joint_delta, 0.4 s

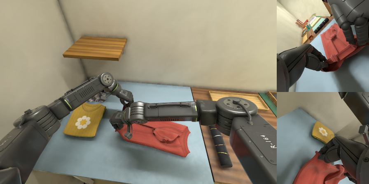R joints 72 13 -101 98 53 -39 26, 419 136 93, 3 6 -100, 30 95 6, 1, tips 12 31 105, 18 44 106, 4 45 106, -11 41 103, -24 40 92. L joints 55 31 -61 70 96 -70 -68, 550 105 92, 0 -5 -100, 6 100 -5, 0, tips 13 -32 105, 18 -44 106, 3 -44 106, -11 -38 102, -23 -40 91. Torso joints 775. Base. Camera 135 8 647, 69 6 -72, 9 -100 0

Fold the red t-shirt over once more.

R536602514624510492508499t507542473i497475486m500486492r501498499l500500500 L527483495564490501593500t506460473i496525486m501514492r500500500l500500500 B500500500
